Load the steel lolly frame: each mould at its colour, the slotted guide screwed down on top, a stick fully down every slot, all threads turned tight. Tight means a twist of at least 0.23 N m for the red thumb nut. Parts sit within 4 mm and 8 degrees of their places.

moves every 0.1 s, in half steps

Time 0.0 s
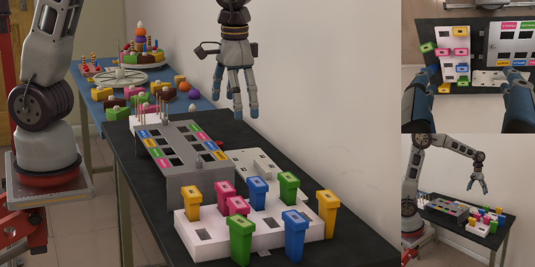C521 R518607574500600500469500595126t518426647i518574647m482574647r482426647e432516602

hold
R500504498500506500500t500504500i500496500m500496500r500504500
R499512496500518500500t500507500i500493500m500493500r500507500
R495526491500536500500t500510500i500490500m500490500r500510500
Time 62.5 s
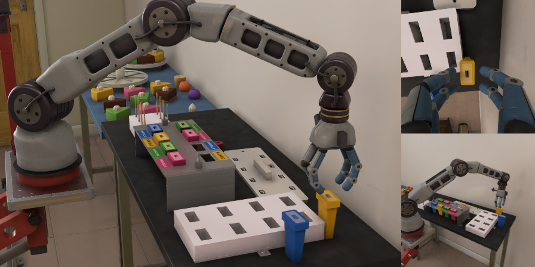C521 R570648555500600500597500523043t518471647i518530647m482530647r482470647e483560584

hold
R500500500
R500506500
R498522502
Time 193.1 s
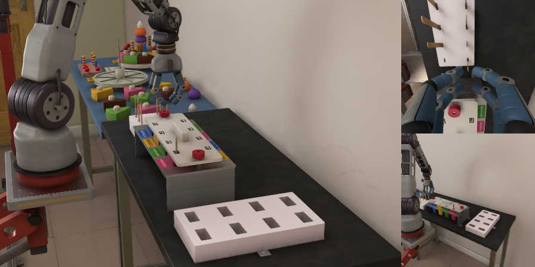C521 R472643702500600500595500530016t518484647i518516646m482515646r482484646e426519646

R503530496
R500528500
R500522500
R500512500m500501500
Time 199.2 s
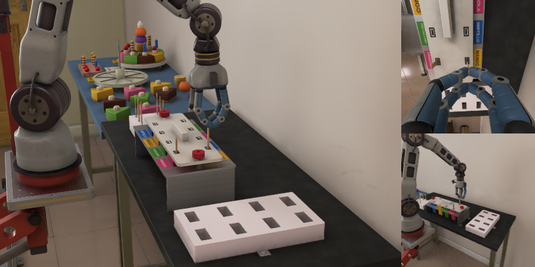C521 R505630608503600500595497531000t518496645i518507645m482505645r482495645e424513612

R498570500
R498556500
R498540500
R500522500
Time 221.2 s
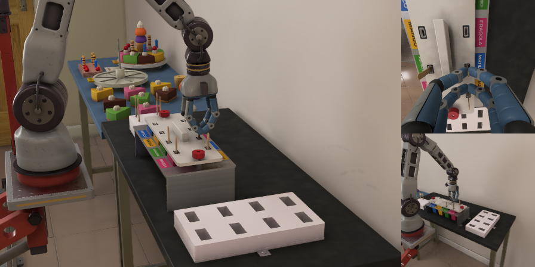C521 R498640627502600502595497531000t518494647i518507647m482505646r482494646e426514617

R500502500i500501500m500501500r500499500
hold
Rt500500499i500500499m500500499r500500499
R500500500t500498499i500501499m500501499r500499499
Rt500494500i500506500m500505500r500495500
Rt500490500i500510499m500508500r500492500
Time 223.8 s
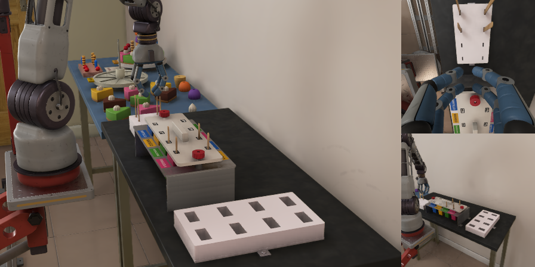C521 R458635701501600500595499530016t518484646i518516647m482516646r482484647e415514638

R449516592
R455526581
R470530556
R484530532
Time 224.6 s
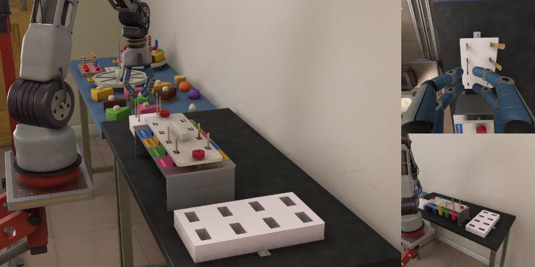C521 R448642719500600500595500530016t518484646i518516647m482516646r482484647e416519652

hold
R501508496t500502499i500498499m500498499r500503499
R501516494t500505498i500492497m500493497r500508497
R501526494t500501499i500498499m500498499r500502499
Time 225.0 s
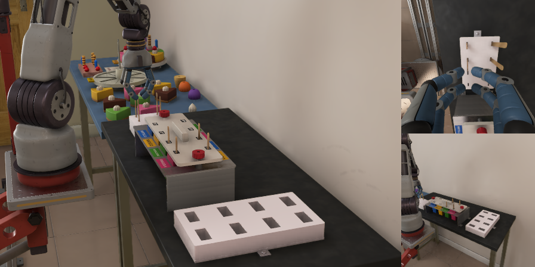C521 R448644718500600500595500531009t518487645i518512645m482512645r482489645e417519652

R500530498t500503499i500495498m500495498r500505498
R500530500t500498502i500504502m500503502r500496502
R500524500
R500512500m500504502
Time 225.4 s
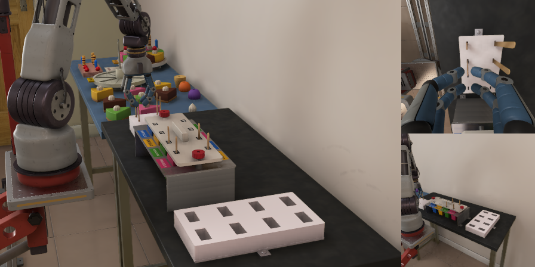C521 R448649718500600500595500530012t518486647i518514646m482514646r482486646e418521655

R500504500t500499500
hold
Rt500504500i500497500m500497500r500504500
Rt500505500i500495500m500495500r500505500
Rt500505500i500495500r500505500
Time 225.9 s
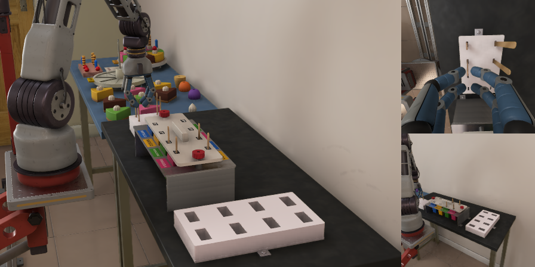C521 R448649718500600500595500531009t518488647i518513647m482513647r482488647e418521655

Rt500505500i500495500m500495500r500505500
Rt500505500i500495500m500495500r500505500
Rt500505500i500495500m500495500r500505500
Rt500501499i500498499m500499499r500501499
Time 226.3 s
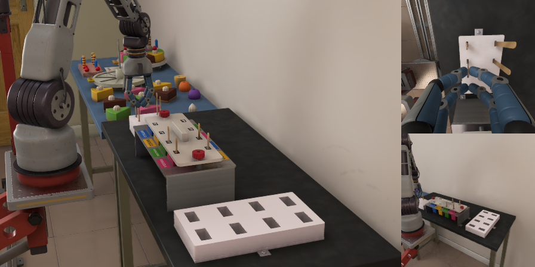C521 R448649718500600500595500531000t518493647i518509647m482507647r482493647e418521655

Rt500509495i500486493m500488494r500513493
Rt500518489i500474484m500476485r500525484
Rt500524486i500467478m500468479r500532479
hold
R500494500t500522487m500470480
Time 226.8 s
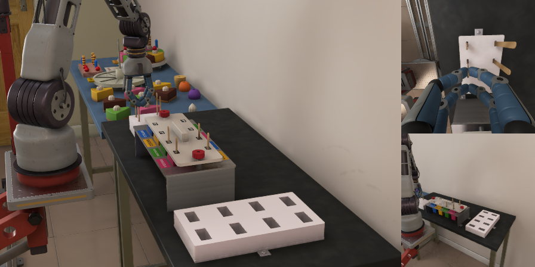C521 R448649718500600500595500531000t518495645i518507646m482505645r482496645e418521655

R500480500
R500454500
R500428500
R500406498
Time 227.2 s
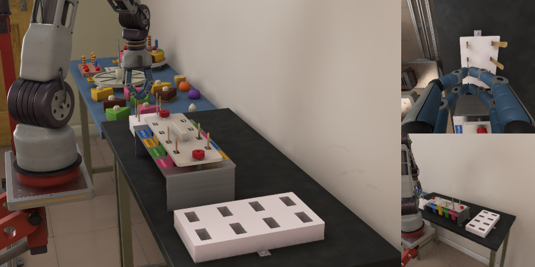C521 R448641718500600500595499531000t518495645i518507646m482505645r482496645e416518650

R503394496
R504392484
R511400467
R518416442
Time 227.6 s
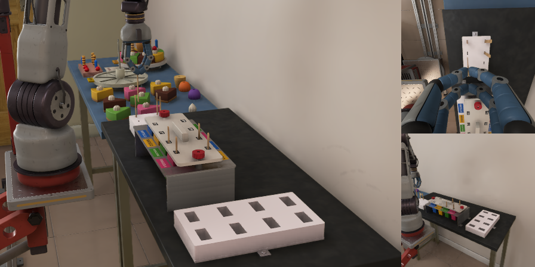C521 R449620714500600501595499531000t518495645i518507646m482505645r482496645e410514638

R525438419
R529462403498500502500
R532484397
R533496393
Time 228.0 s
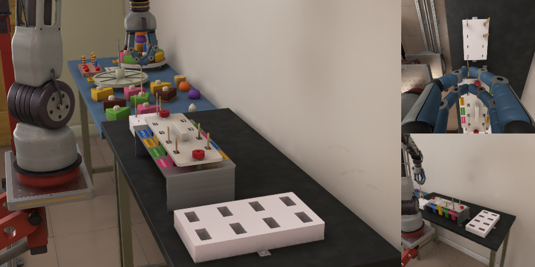C521 R455610696499600501595500531000t518495645i518507646m482505645r482496645e405511624

R533500391
R533500391
R533502393
R533500393
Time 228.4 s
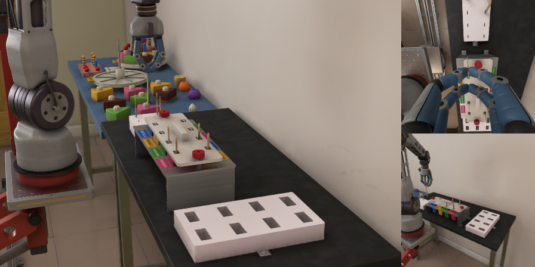C521 R460610677499600501595500531000t518495645i518507646m482505645r482496645e398510614

R535500394
R535500392
R535502392
R532510399
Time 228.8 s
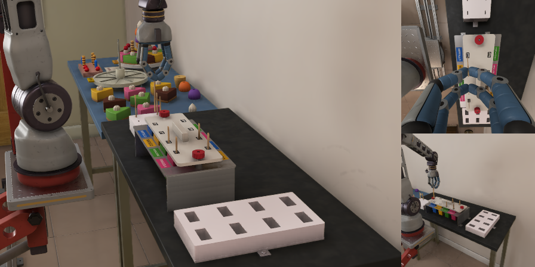C521 R468610652499600501595500531000t518495645i518507646m482505645r482496645e392510610

R528524415
R521534438
R513536465
R506526487
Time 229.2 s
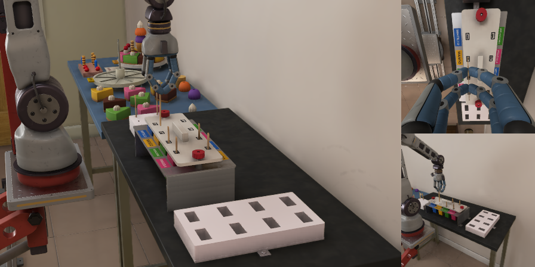C521 R473616639499600501595500531000t518495645i518507646m482505645r482496645e392510612

R500514498
hold
hold
hold
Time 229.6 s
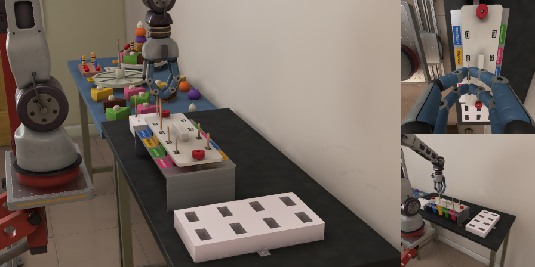C521 R473618638500600500595500531000t518495645i518507646m482505645r482496645e393510612

R500506500498500498500
R498514500497500495500
R498520500
R500522500
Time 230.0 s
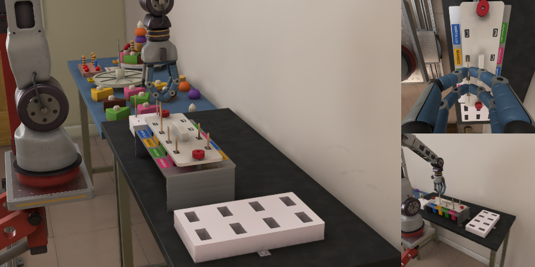C521 R472621638502600499595499531000t518495645i518507646m482505645r482496645e393510612

R500526500
R500532500
R500548500
R500560500
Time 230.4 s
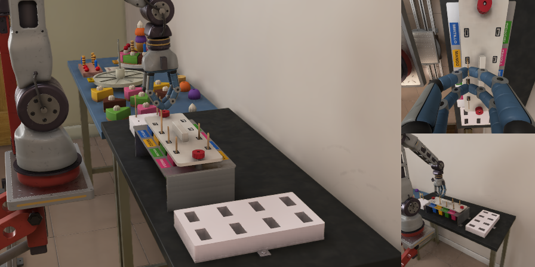C521 R473627638502600499595499531000t518495645i518507645m482505645r482496645e397510613

R500568500
R498566500
R498554500
R498538498
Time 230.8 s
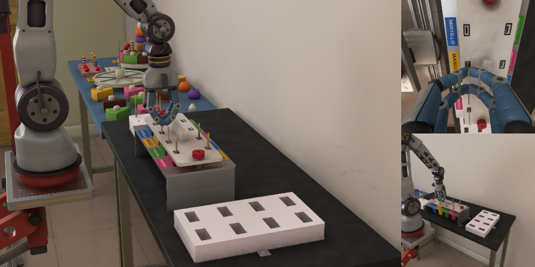C521 R472638638501600499595499531000t518495645i518507645m482505645r482496645e405510616

R500522498
hold
hold
hold
R500504502t500511494i500482491m500484491r500516491
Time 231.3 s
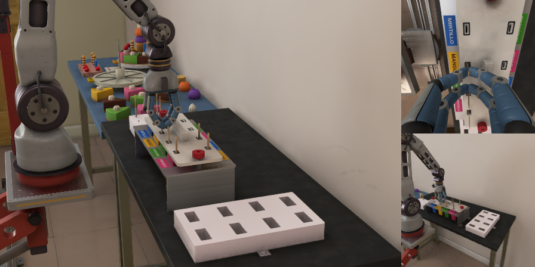C521 R473640638502600499595499531000t518495645i518507646m482505645r482496645e407511617

Rt500499500i500499500m500499500r500501500
Ri500501500m500501500r500499500
hold
R500502498t500500499m500500499r500500499
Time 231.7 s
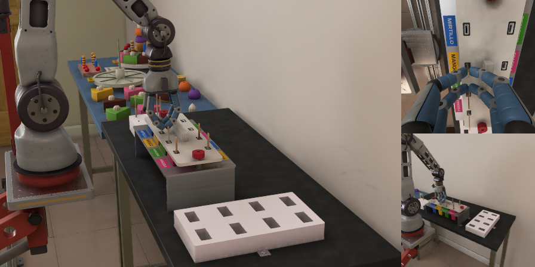C521 R472640638502600499595499531000t518493646i518509646m482508646r482493646e408511617

R500498498t500499500i500501500m500500499r500500499
Rt500495500i500504500m500504500r500496500
Rt500491501i500508500m500506501r500493501
Ri500507500m500507501r500492501
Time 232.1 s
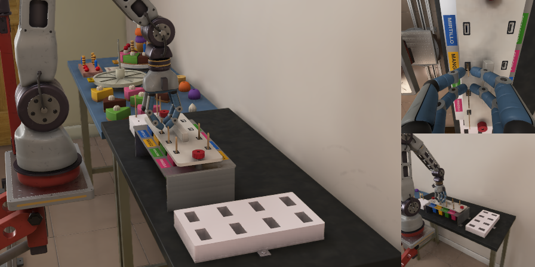C521 R472640638502600499595499531011t518487646i518513646m482511646r482489646e407511617

Rt500496501i500504501m500505501r500494501
R500498502
R499488504
R499476510m500501500
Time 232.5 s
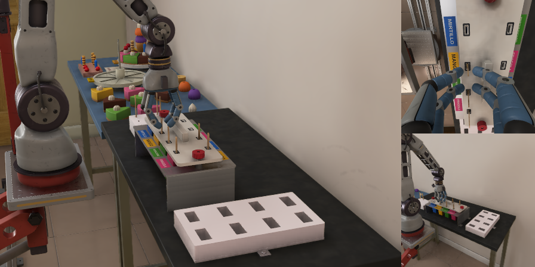C521 R472638639502600499595499531016t518484647i518516647m482515646r482485646e407510617

R498474532
R496480558
R493490582
R493496598
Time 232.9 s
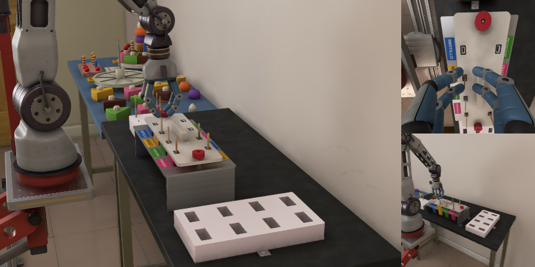C521 R471635652502600498595499531016t518484647i518516647m482516646r482485646e406510617

R491500608
R491500610
R491500610504500503500
R493500610
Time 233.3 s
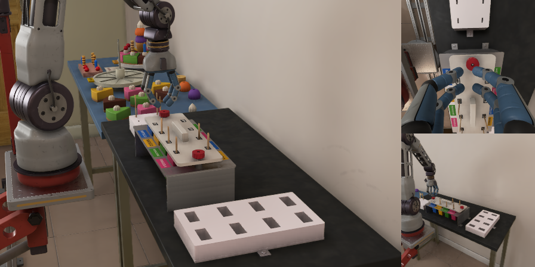C521 R470635671501600498595499531016t518484647i518516647m482516646r482485646e412512625

R493500610
R491500610
R491500610
R491502610
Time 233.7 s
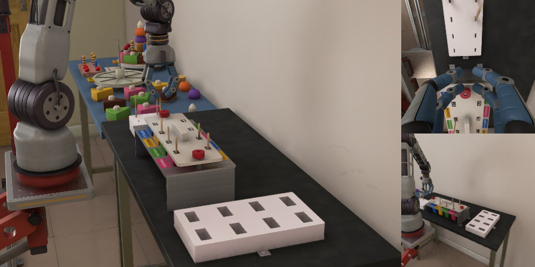C521 R468635697501600499595500531016t518484647i518516647m482516646r482485646e418515637

R491506610
R492510606
R493518598502500502500
R494526586
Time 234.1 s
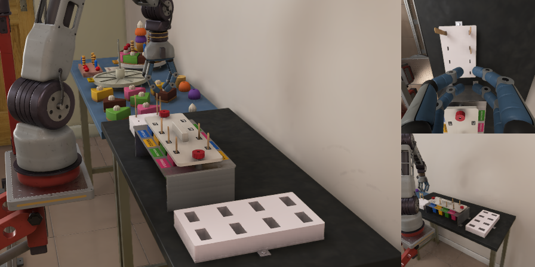C521 R466637718500600499595500531016t518484647i518516647m482516646r482485646e423520651

R496530558
R498526530
R501516510
hold
